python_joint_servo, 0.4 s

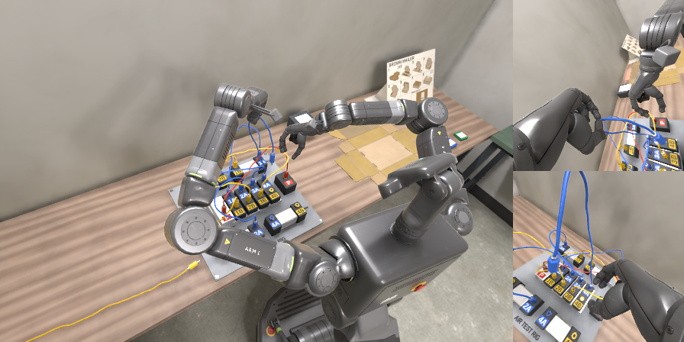R joints 118 18 -93 99 92 -62 70, 441 87 1110, -18 24 -95, 92 37 -8, 31, tips 15 24 125, 24 69 126, 6 70 125, -10 40 67, -21 39 60. L joints -36 122 74 96 124 -60 -5, 473 209 1269, 21 -21 -96, -68 68 -29, 0, tips 17 -38 107, 19 -52 108, 7 -45 63, -10 -43 56, -22 -42 51. Torso joints 274. Base. Camera -169 534 1863, 57 -31 -76, -37 -92 10
right.servo_j([2.068, 0.323, -1.628, 1.727, 1.612, -1.085, 1.215])
right.gripper.move(0.031)
right.move_thumb(0.015, 0.024, 0.125)
right.move_index(0.024, 0.069, 0.126)
right.move_middle(0.006, 0.070, 0.125)
right.move_ring(-0.010, 0.040, 0.067)
right.move_little(-0.021, 0.039, 0.060)
left.servo_j([-0.635, 2.127, 1.285, 1.672, 2.161, -1.049, -0.088])
left.gripper.move(0.000)
left.move_thumb(0.017, -0.038, 0.107)
left.move_index(0.019, -0.052, 0.108)
left.move_middle(0.007, -0.045, 0.063)
left.move_ring(-0.010, -0.043, 0.056)
left.move_little(-0.022, -0.042, 0.051)
torso.move(0.274)
base.move(0.000, 0.000, 0.000)

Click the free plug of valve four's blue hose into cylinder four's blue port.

right.servo_j([2.132, 0.177, -1.583, 1.585, 1.747, -1.241, 1.293])
right.gripper.move(0.030)
right.move_middle(0.006, 0.069, 0.126)
right.move_ring(-0.010, 0.041, 0.066)
left.move_thumb(0.018, -0.047, 0.102)
left.move_index(0.020, -0.044, 0.103)
left.move_middle(0.007, -0.044, 0.063)
left.move_ring(-0.011, -0.042, 0.056)
left.move_little(-0.021, -0.041, 0.052)
